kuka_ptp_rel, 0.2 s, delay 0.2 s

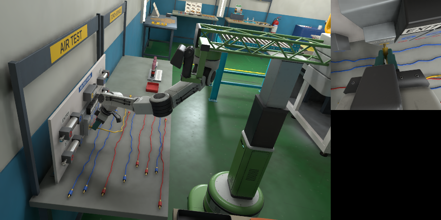R joints -61 81 103 91 -61 -53 -42, 902 112 108, 49 1 -87, 2 -100 0, 14. Torso joints 521. Base. Camera 546 1331 953, -2 -87 -49, -99 -4 12

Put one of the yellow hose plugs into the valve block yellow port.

PTP_REL {A1 1.05, A2 -0.30, A3 -0.47, A4 -2.15, A5 -0.87, A6 0.37, A7 1.59}
GRIP(0.0)
